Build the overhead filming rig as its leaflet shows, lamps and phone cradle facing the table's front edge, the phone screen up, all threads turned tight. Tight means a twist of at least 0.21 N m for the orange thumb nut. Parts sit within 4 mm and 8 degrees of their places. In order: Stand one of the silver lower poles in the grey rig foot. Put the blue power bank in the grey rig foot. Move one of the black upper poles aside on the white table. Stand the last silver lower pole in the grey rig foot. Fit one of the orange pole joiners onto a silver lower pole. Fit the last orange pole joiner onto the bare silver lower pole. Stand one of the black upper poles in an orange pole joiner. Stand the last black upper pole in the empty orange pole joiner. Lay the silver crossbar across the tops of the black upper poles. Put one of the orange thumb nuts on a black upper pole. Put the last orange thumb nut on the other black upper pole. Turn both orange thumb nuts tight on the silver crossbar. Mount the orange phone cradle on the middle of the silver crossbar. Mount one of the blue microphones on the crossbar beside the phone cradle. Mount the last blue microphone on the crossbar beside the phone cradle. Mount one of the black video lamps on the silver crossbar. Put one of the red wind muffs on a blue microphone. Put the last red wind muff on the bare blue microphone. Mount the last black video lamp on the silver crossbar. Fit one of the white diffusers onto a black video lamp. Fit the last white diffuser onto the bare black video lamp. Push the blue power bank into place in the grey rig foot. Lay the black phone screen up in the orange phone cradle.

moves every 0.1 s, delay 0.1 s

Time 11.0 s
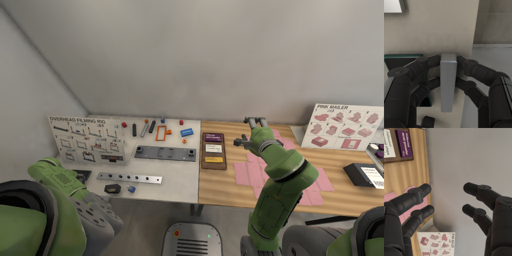C550 R557606337506550586500414550045t518469646i518530646m482530646r482470646e552641244 L341700313488599501489500401015t518516645i518484645m482484645r482516646e415637272

L501482499
L501482499
L501489500
L500495500
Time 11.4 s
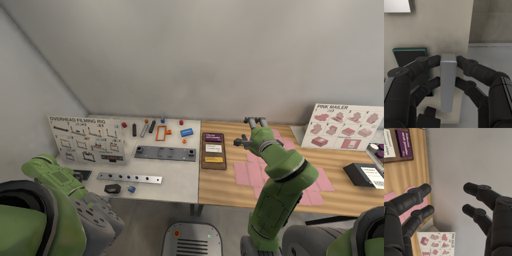C550 R557606337506550586501414550045t518469646i518530646m482530646r482470646e551641244 L341694313488599502489500401015t518516645i518484645m482484645r482516646e415636272

hold
hold
L509494499498506503500
L519488500496513506500
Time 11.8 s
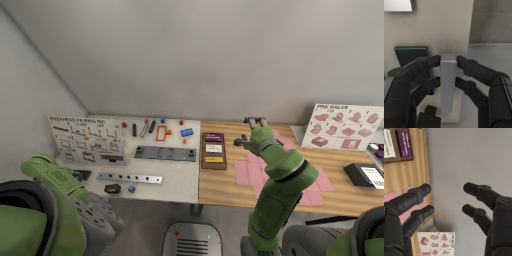C550 R557606337506550586500414550045t518469646i518530646m482530646r482470646e552641244 L343693313486599501486499401015t518516645i518484645m482484645r482516646e417637272

L529483500494520509500
L535479501493525511500
L537478501492527512500
L537478501492527512500
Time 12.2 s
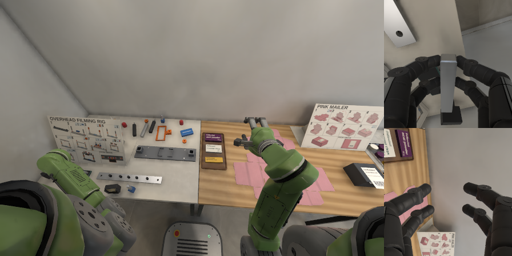C550 R557606337506550586501414550045t518469646i518530646m482530646r482470646e551641244 L354686314473596499459487410015t518516645i518484645m482484645r482516646e428641269

L536478500491527512500
L536478500489527512500
L536479501488526512500
L536479501487525511500
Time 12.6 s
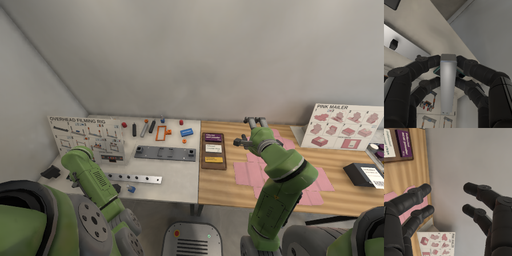C550 R557606337506550586501414550045t518469646i518530646m482530646r482470646e551641244 L370675314453588500429462440015t518516645i518484645m482484645r482516646e446644258

L536479501486524511500
L536479501486523512500
L536479501485523512500
L535479501483523512500
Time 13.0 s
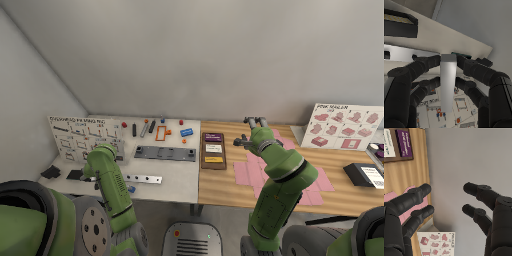C550 R557606337506550586501414550045t518469646i518530646m482530646r482470646e551641244 L386666315438579501423440478015t518516645i518484645m482484645r482516646e453643248

L534481503482522512500
L532484506482521512500
L529488511481520513500
L525493516480519513500
